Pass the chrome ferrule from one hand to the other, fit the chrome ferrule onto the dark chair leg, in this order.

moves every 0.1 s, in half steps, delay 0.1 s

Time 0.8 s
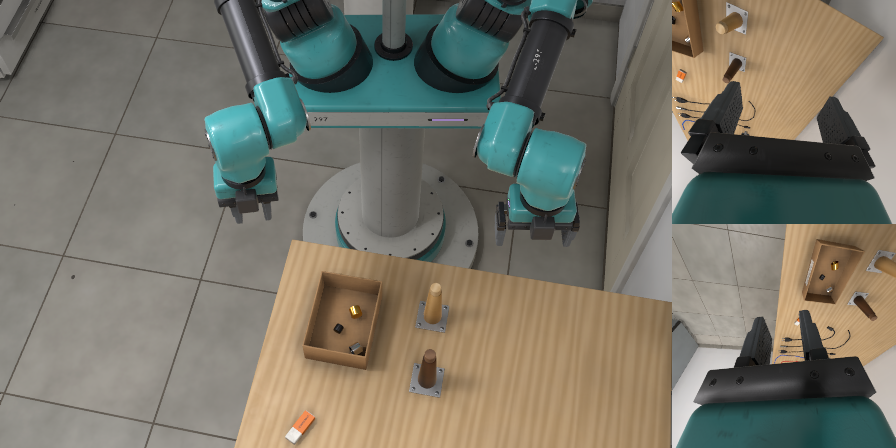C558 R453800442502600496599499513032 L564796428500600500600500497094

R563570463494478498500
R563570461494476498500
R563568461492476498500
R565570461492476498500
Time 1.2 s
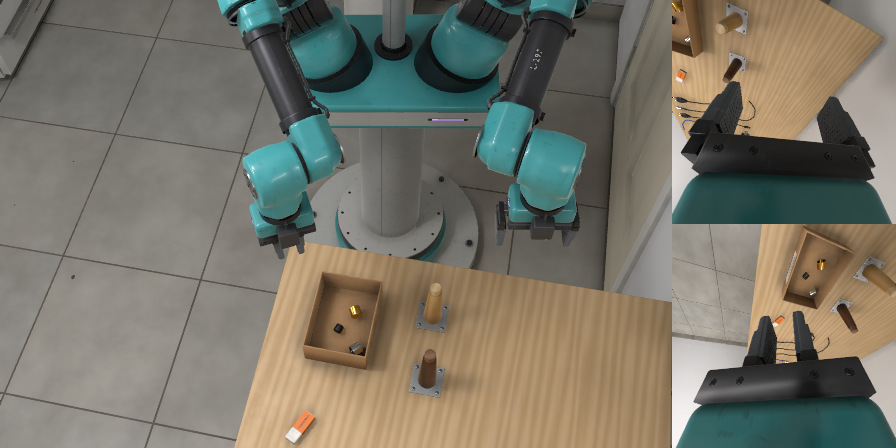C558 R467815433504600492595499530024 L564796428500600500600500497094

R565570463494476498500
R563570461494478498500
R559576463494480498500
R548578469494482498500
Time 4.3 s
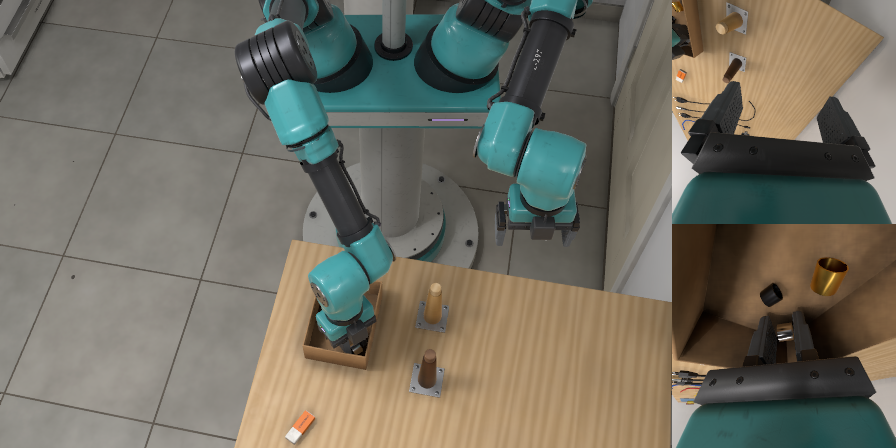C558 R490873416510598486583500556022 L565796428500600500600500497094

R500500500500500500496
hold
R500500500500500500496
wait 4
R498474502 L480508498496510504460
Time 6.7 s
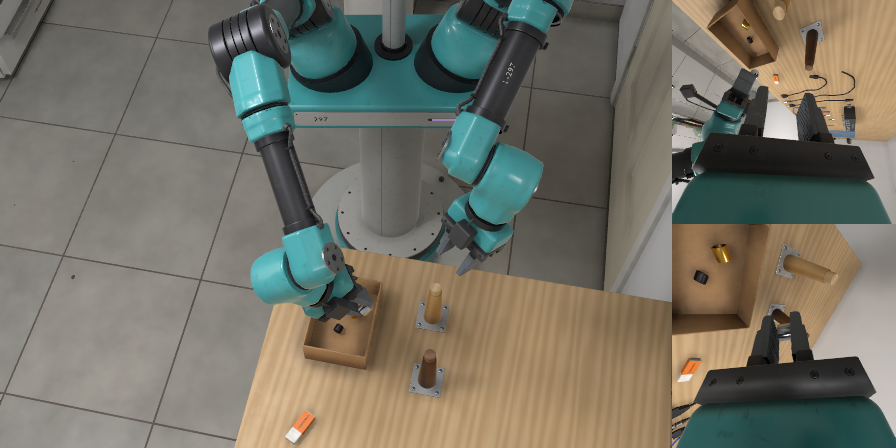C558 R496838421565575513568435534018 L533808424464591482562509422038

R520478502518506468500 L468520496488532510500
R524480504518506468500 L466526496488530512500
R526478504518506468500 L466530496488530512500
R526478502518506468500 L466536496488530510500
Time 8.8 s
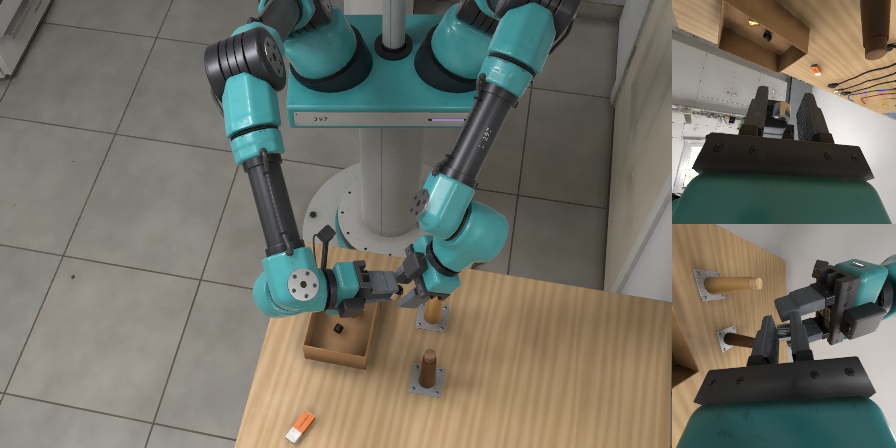C558 R509827423592534521533406508018 L513830420444582487523500403038

hold
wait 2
L500502500
hold
hold
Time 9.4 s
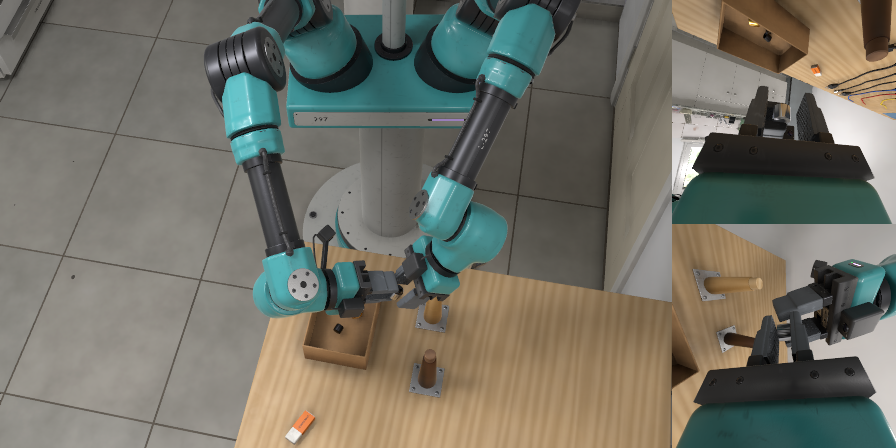C558 R509827423592534521533406508018 L513831420444582487523500403038

hold
L500500500500500500463
hold
hold
hold
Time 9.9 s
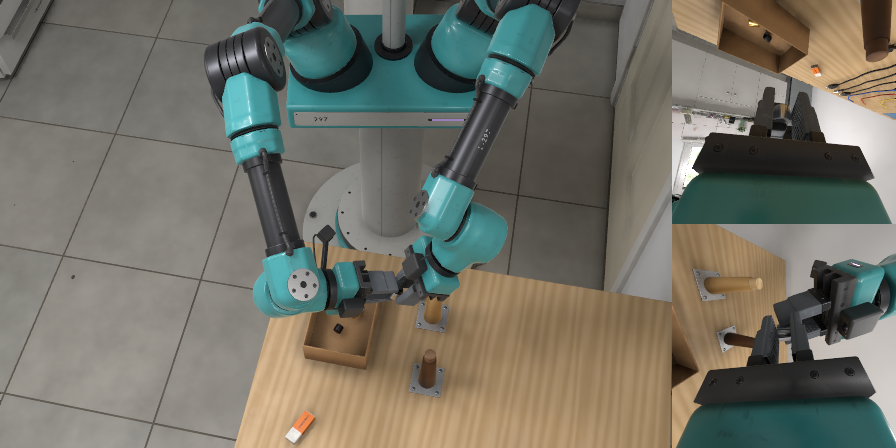C558 R509827423592534521533406508018 L513831420444582487523500403022

hold
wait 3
R500500500500500500540
R500500500500500500540
R500500500500500500537
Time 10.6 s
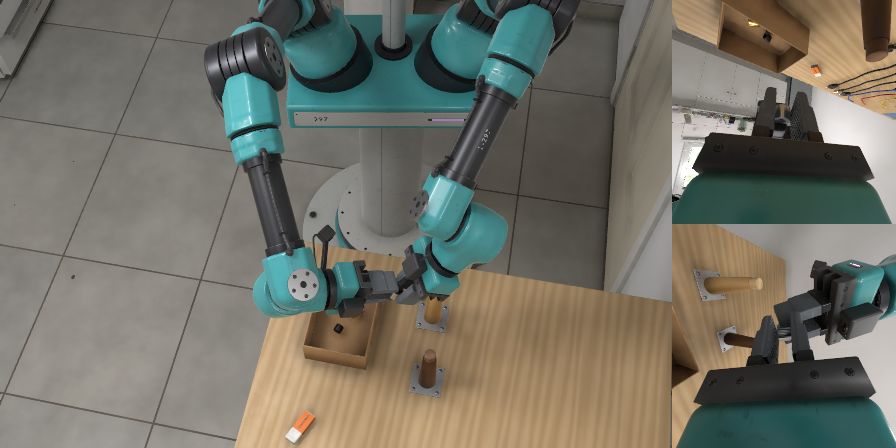C558 R509827423592534521533406508023 L513831420444582487523500403021

hold
hold
hold
hold
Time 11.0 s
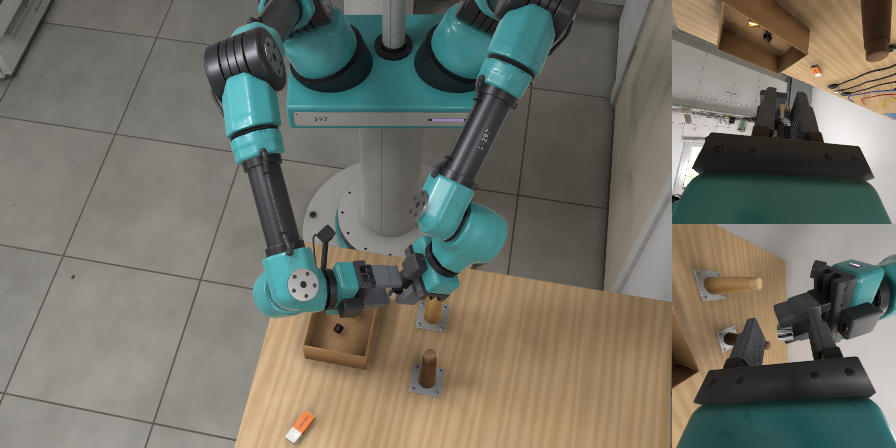C558 R509827423592534521533406508059 L513831420444582487523500403021

hold
R492498498
R476492494
R456488489 L504500492500500498500
R440490485 L516502476502500492500
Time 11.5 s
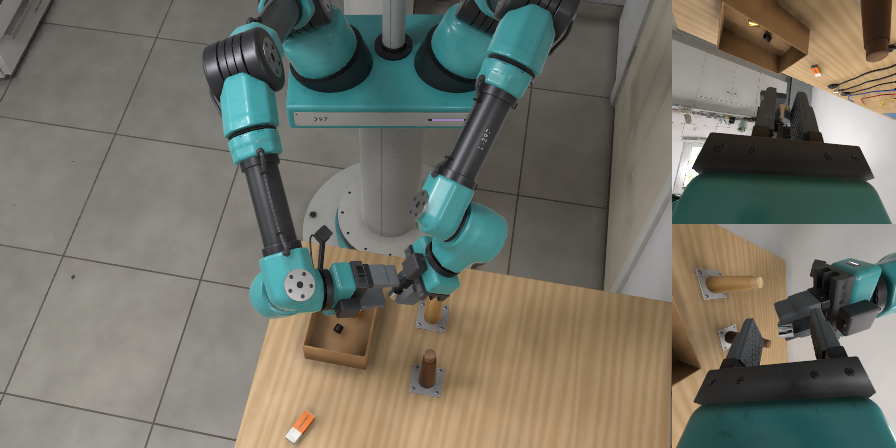C558 R506827422592534521533406508060 L513831420444582487523500403021

R434500485 L529504458504500484500
R444512487 L541504445504500476500
R464514492 L547508439506500470500
L549514435506500466500
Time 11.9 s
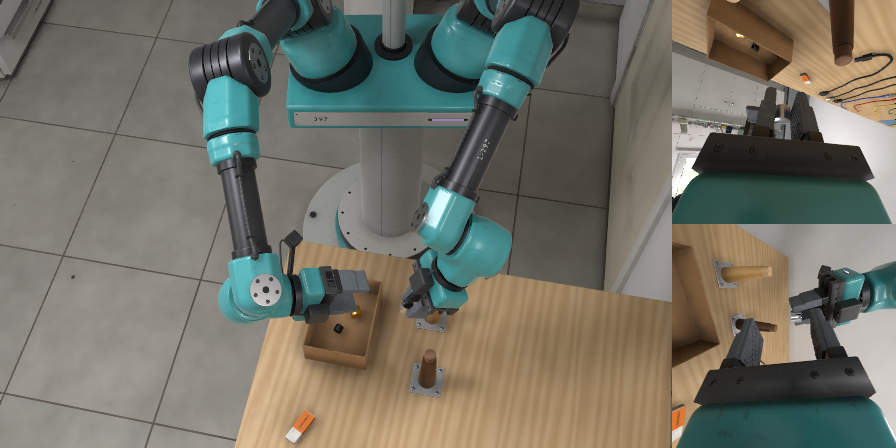C558 R493826419592534521533406508060 L519831412454588489522500403021

L541528443506500470500
R500500500 L529548460504500478500
L516552478502500488500
L508540490
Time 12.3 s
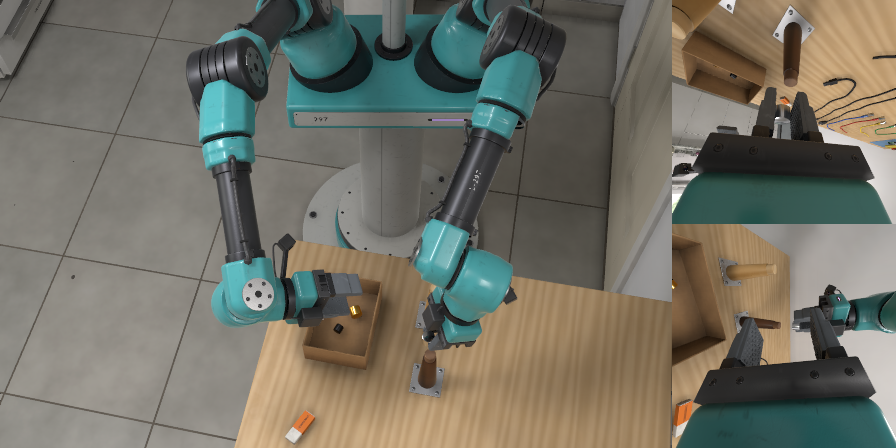C558 R492827419592534521533406508060 L528838401473596494522500403021

L502524498
L500512502
hold
hold
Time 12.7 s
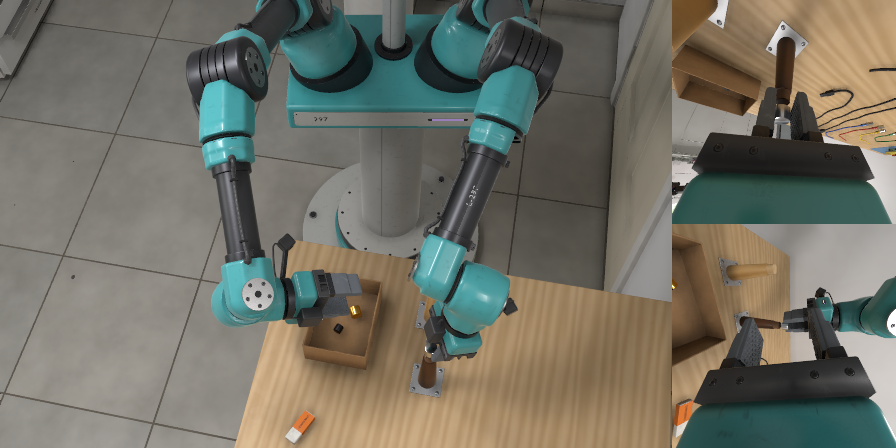C558 R491827419592534521533406508060 L529844399475597494522500403021

hold
L498500500
hold
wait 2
L500504498
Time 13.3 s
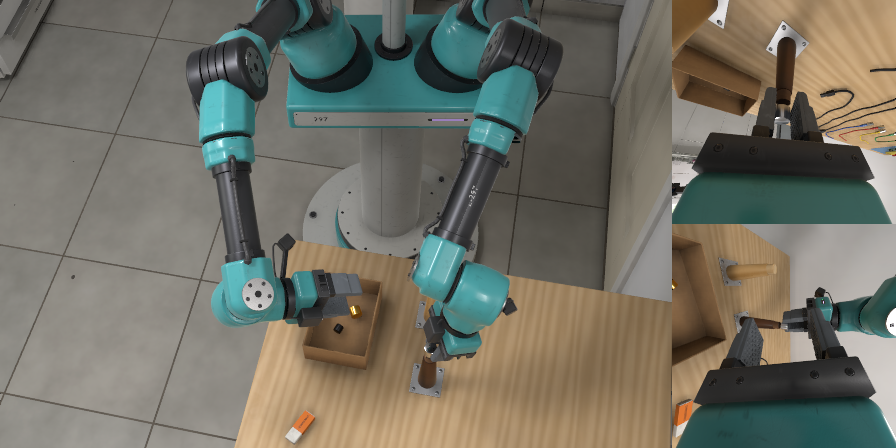C558 R492827419592534521533406508060 L529844400475597494522500403021

L500508498
L500508498
L500508500
L500510500
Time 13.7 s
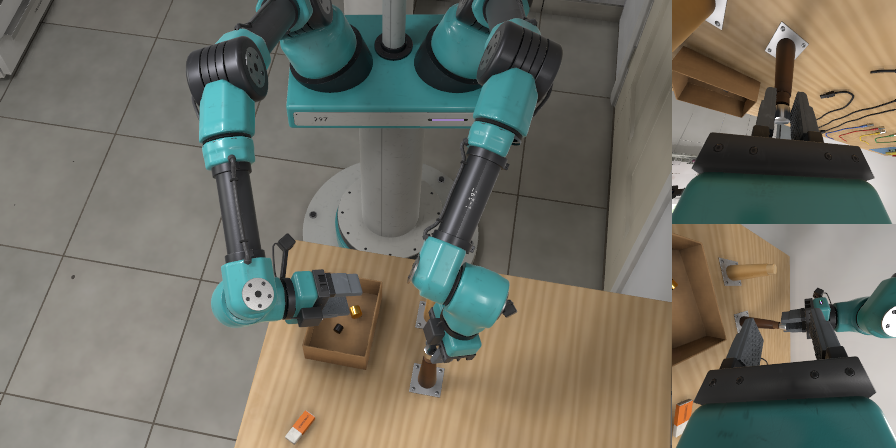C558 R491827419592534521533406508060 L529845399475597494522500403021

L500512500
L500508500
hold
hold
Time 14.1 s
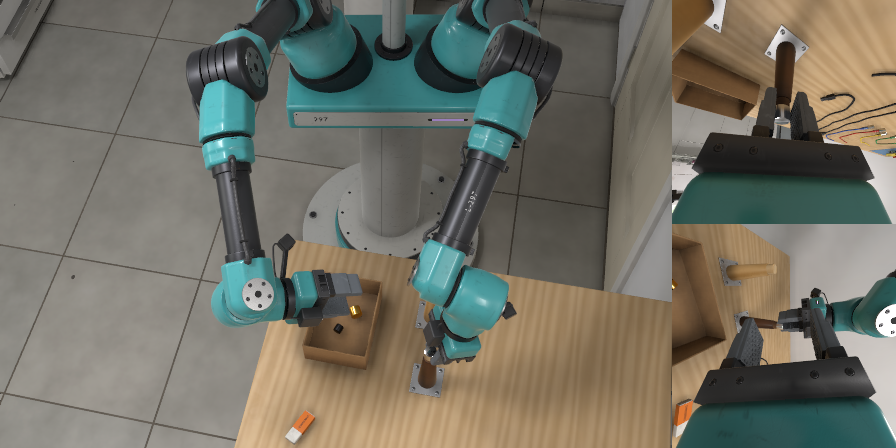C558 R492827419592534521533406508060 L529847399475597494522500403021

L500508500
L500514500
L500518500
L500514500
L500514500
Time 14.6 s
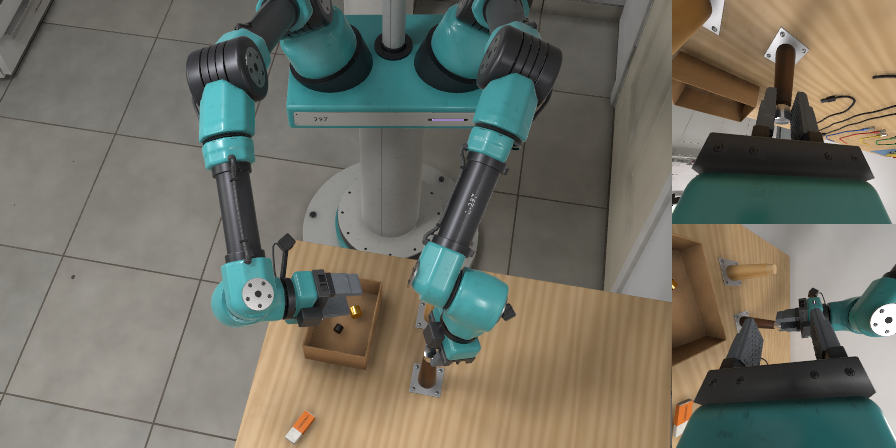C558 R492827419592534521533406508060 L529849399474596494522500403021

L500510500
L500510500
hold
hold
L500504500
L500500500
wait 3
L500504500
hold
hold
L500504500500500498517
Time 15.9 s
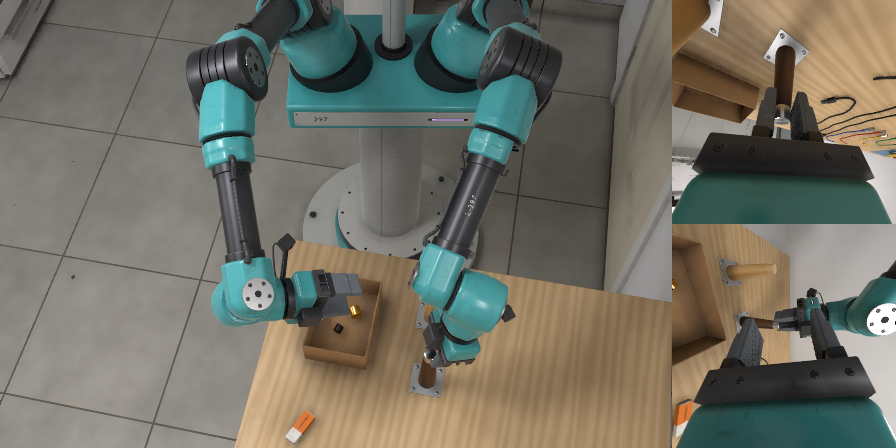C558 R492827419592534521533406508060 L529850399474596494522500403021

hold
hold
hold
L502490500
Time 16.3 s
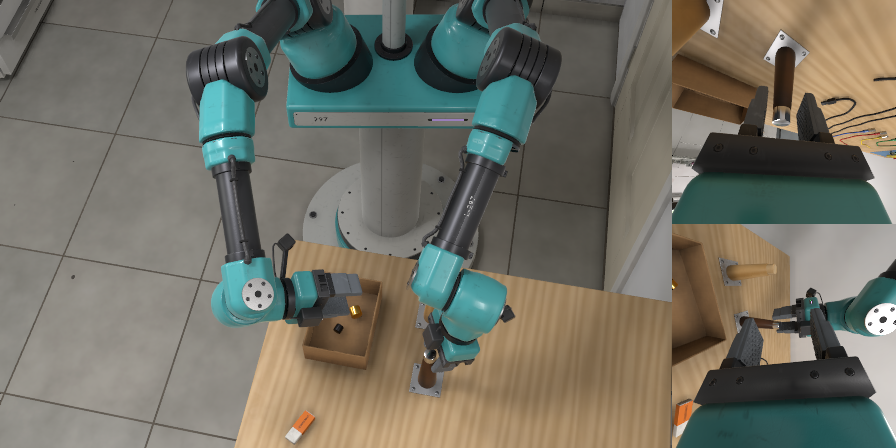C558 R491827419592534521533406508060 L529851399475597494522500403038

L506472500
L510450502
L514432502
L514424502
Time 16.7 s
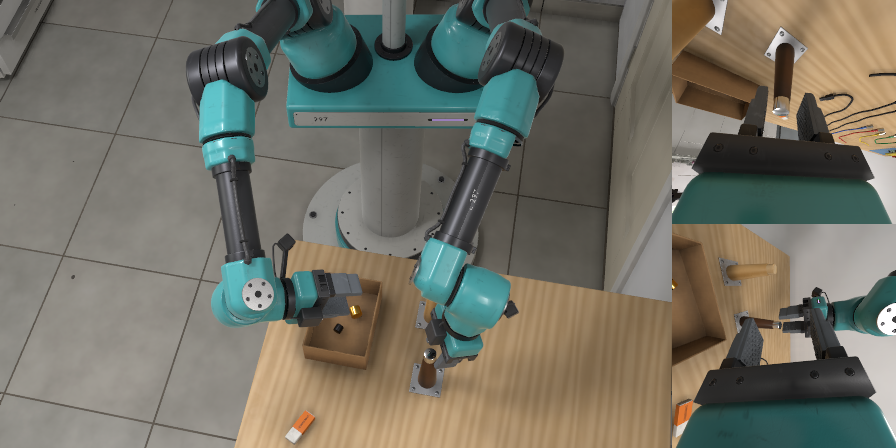C558 R492827419592534521533406508060 L530845400475597494522500403038

L510422502
L508430502
L508442502
L504464500
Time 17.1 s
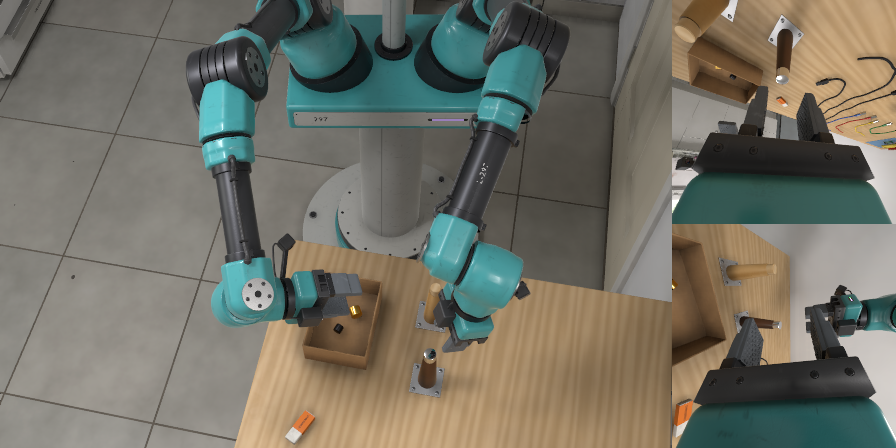C558 R491827419592534521533406508060 L532828400475597494522500403038

L502484500
hold
hold
hold
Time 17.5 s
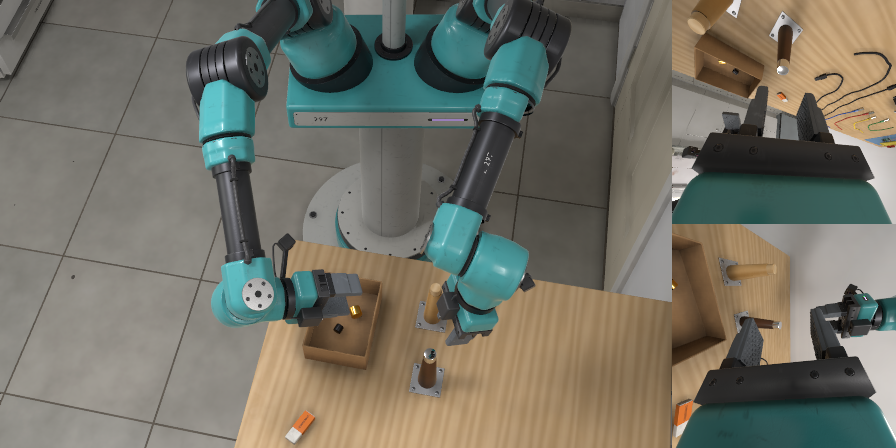C558 R492827419592534521533406508060 L533823400475597494522500403038

hold
hold
hold
hold
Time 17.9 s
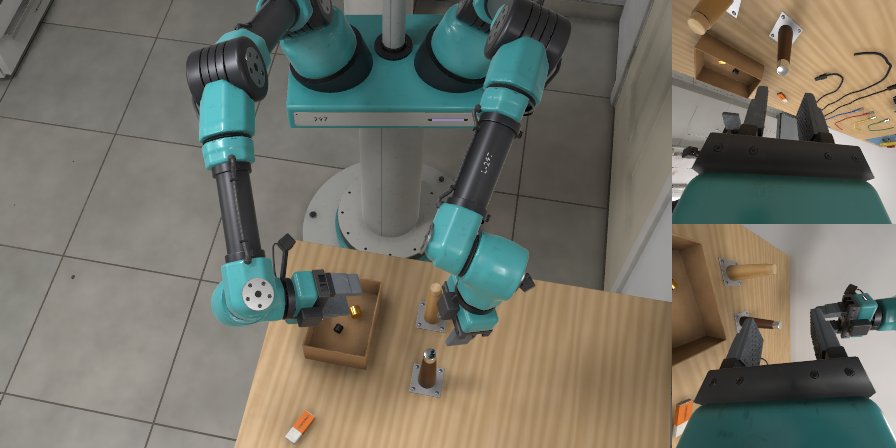C558 R491827419592534521533406508060 L533824400475597494522500403038

hold
hold
hold
hold
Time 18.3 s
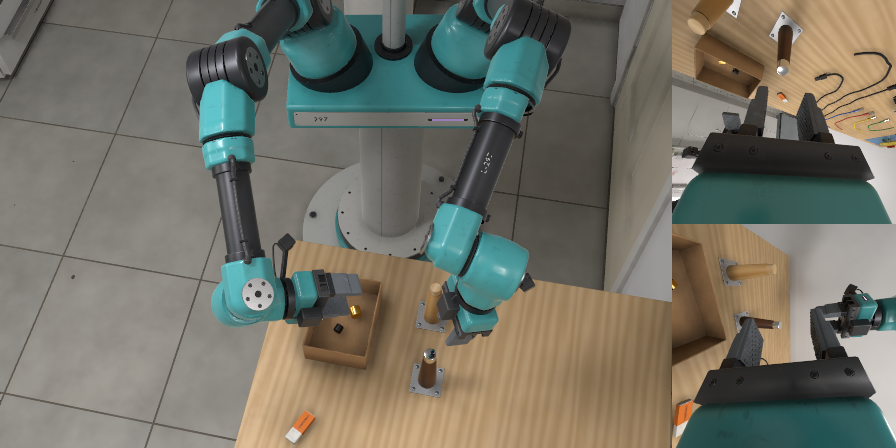C558 R491827419592534521533406508060 L533824400475597494522500403038

done
